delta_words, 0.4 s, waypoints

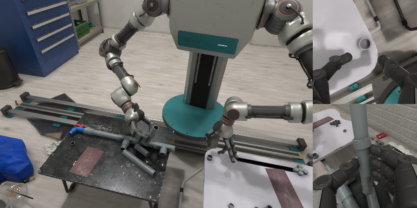R -22 617 561, 59 38 -72, -77 0 -64, 14, tips 0 -17 145, 23 14 147, 0 15 147, -23 15 146. L 300 731 593, -21 95 -21, -70 0 72, 41, tips 0 30 144, 23 -102 129, 0 -29 147, -23 -101 131. Base. Camera 1058, 1 62 79, 100 -2 0

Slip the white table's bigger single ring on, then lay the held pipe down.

R tipaway 0 close 14t500524488i500486494m500484493r500488495 L left 11 down 33 near 12 close 18t500495499i500502502m500509498r500499499
